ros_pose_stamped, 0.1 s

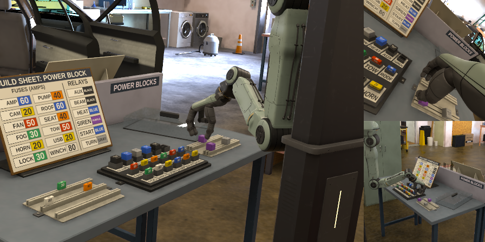R 495 -46 82, 1 1 -100, 95 30 1, 42, tips 19 25 149, 31 87 150, 8 87 150, -13 48 80. Base. Camera -966 1119 613, 78 -57 -25, -57 -81 8
pose: {position: {x: 0.4950, y: -0.0465, z: 0.0821}, orientation: {x: -0.593, y: -0.805, z: -0.005, w: 0.000}}
gripper: {position: 0.0422}
thumb: {thumb_x: 0.0195, thumb_y: 0.0255, thumb_z: 0.1486}
index: {index_x: 0.0308, index_y: 0.0870, index_z: 0.1502}
middle: {middle_x: 0.0081, middle_y: 0.0866, middle_z: 0.1498}
ring: {ring_x: -0.0134, ring_y: 0.0484, ring_z: 0.0798}
base: {forward: 0.0000, left: 0.0000, turn_left: 0.000}

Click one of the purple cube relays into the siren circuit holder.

pose: {position: {x: 0.4884, y: -0.0842, z: 0.0730}, orientation: {x: -0.595, y: -0.803, z: -0.001, w: 0.000}}
thumb: {thumb_x: 0.0193, thumb_y: 0.0256, thumb_z: 0.1486}
index: {index_x: 0.0306, index_y: 0.0866, index_z: 0.1504}
middle: {middle_x: 0.0081, middle_y: 0.0862, middle_z: 0.1500}
ring: {ring_x: -0.0134, ring_y: 0.0484, ring_z: 0.0792}
